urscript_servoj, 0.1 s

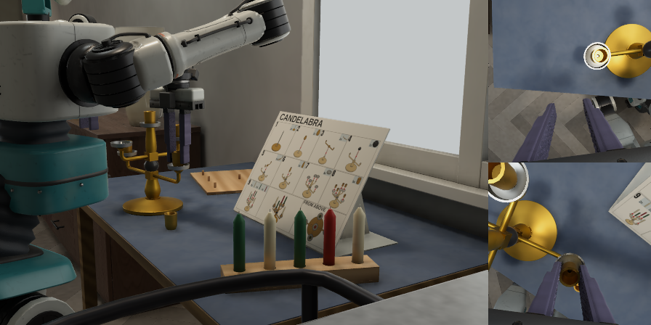R joints 110 24 -103 110 -75 80 78, 385 -57 151, 0 0 -100, 9 -100 0, 28. L joints 105 62 -86 120 -76 101 -131, 374 260 208, 0 0 -100, -19 -98 0, 44. Torso joints 260. Base. Camera -581 -980 401, 78 59 -19, 60 -80 0
servoj([1.9125, 0.4150, -1.7966, 1.9140, -1.3024, 1.3914, 1.3527]) # right
rq_move(199) # right
servoj([1.8242, 1.0775, -1.5085, 2.0934, -1.3219, 1.7552, -2.2852]) # left
rq_move(167) # left
set_torso([0.260])
set_base([0.000, 0.000, 0.0000])

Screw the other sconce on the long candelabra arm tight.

servoj([1.9456, 0.4070, -1.8335, 1.9137, -1.2792, 1.3602, 1.8148]) # right
rq_move(254) # right
servoj([1.8235, 1.0779, -1.5090, 2.0937, -1.3227, 1.7544, -2.2854]) # left
set_base([0.000, 0.000, 0.0004])
